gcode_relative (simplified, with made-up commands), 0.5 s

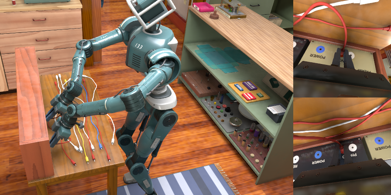R 599 84 931, 70 1 -71, -1 100 1, 11. L 599 274 927, 57 0 -82, 1 100 0, 11. Base. Camera 618 1392 1979, -32 -75 -58, -94 35 7

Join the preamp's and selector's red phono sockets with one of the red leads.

T1 G91 G1 X-13.6 Y7.2 Z1.7 A0.4 B1.2 C0.8 S26.2
T2 G91 G1 X-11.0 Y-0.7 Z-1.1 A-0.1 B1.4 C0.3 S26.3
M100 (base) 1.0 0.1 -0.1
